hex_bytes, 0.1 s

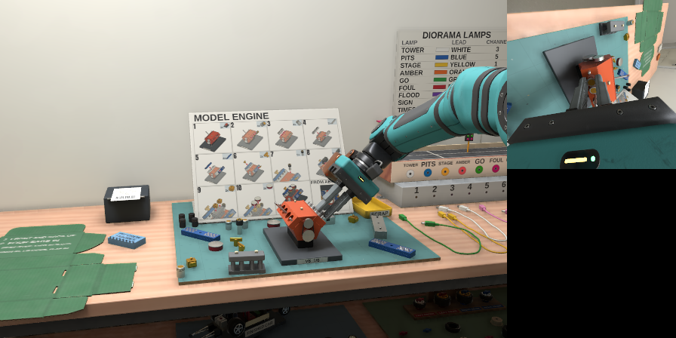R 159 365 1057, -69 71 -13, -70 -70 -13, 15. Camera 473, 0 24 97, 100 1 0

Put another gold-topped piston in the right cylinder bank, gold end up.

8017FD808800800800ECE
